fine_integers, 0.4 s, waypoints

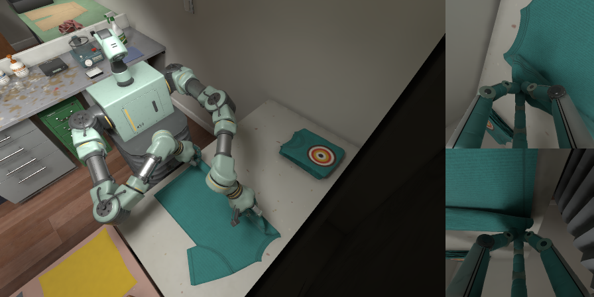R 336 69 65, 0 51 -86, -86 43 25, 0, tips 0 -12 146, 4 3 148, -6 1 149. L 700 48 93, 40 27 -88, -36 -83 -42, 3, tips 0 11 144, 7 -3 142, -8 -4 143. Base. Camera 896 -237 901, -48 39 -78, 69 72 -6
33629,6916,6545,-13919,24238,6632,0,0,-1153,14629,350,330,14844,-566,75,14869,69996,4757,9309,-26603,6288,-4741,258,0,1130,14364,682,-333,14231,-816,-375,14287,0,0,0

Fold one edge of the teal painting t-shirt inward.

33671,10091,7384,-13925,24236,6596,5077,0,1850,12457,-3561,-2038,10598,3577,-2061,10544,70027,9290,10881,-26718,6397,-4329,2343,0,-1155,12776,-2122,1256,11722,2074,1220,11770,5,-6,-1
